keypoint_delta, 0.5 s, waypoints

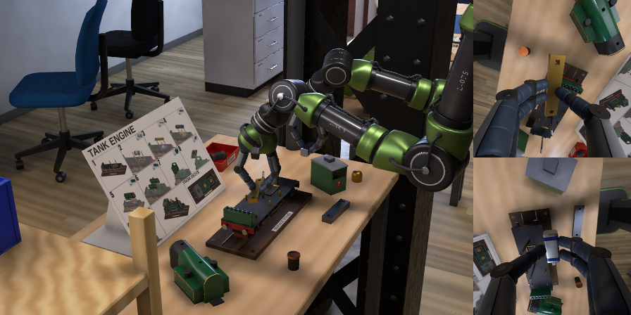R 178 718 1614, -1 100 0, 87 1 -50, 17, tips 0 -17 144, 12 16 146, -12 17 146. L 38 714 1379, 0 100 0, -98 0 20, 9, tips 0 13 144, 12 -13 146, -12 -13 146. Base. Camera 1756, -1 42 91, 100 2 0

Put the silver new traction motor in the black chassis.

R416436475514500492489499507t500512495i500488496m500487495 L501499499508500499490500503t500489495i500506497m500506497 B500500500
